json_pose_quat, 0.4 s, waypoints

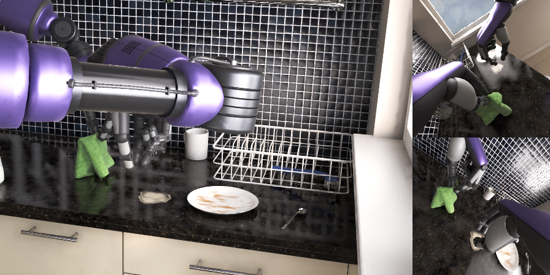R 627 205 112, 0 0 -100, 84 54 0, 24, tips 26 56 217, 41 107 219, 11 107 219, -17 70 116, -38 69 104. L 619 436 136, -11 -9 -99, -70 71 1, 0, tips 26 -66 218, 42 -91 219, 10 -92 220, -18 -75 98, -39 -73 89. Camera -12 -1170 614, 52 81 -27, 85 -53 4
{"right": {"position": [0.627, 0.205, 0.112], "rotation": [0.001, 0.479, 0.878, -0.001], "gripper": 0.024, "thumb": [0.026, 0.056, 0.217], "index": [0.041, 0.107, 0.219], "middle": [0.011, 0.107, 0.219], "ring": [-0.017, 0.070, 0.116], "little": [-0.038, 0.069, 0.104]}, "left": {"position": [0.619, 0.436, 0.136], "rotation": [0.068, 0.380, -0.922, 0.021], "gripper": 0.000, "thumb": [0.026, -0.066, 0.218], "index": [0.042, -0.091, 0.219], "middle": [0.010, -0.092, 0.220], "ring": [-0.018, -0.075, 0.098], "little": [-0.039, -0.073, 0.089]}}

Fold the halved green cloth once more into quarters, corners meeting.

{"right": {"rotation": [0.001, 0.479, 0.878, -0.002], "gripper": 0.025, "thumb": [0.027, 0.056, 0.217], "index": [0.041, 0.108, 0.219], "middle": [0.011, 0.106, 0.219], "little": [-0.037, 0.068, 0.104]}, "left": {"position": [0.641, 0.413, 0.132], "rotation": [0.062, 0.382, -0.922, 0.028], "thumb": [0.028, -0.091, 0.210], "index": [0.039, -0.081, 0.216], "middle": [0.010, -0.080, 0.214], "ring": [-0.017, -0.076, 0.097], "little": [-0.037, -0.072, 0.090]}}
